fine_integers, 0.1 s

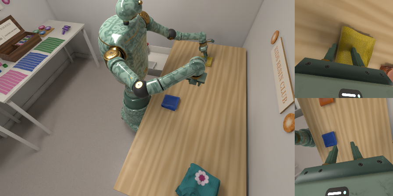R 549 -195 1155, 3 34 -94, 100 -8 1, 40. L 586 484 832, 39 -13 -91, 0 -99 14, 46. Base. Camera 562 -883 1894, -27 54 -80, 94 34 -8
54914,-19482,115524,-21157,-19609,-3806,4040,58618,48415,83170,29430,473,5909,4603,0,0,0

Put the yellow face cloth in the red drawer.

54908,-19479,115527,-21155,-19608,-3806,4040,58655,48428,82729,29429,476,5905,4602,0,2,-1
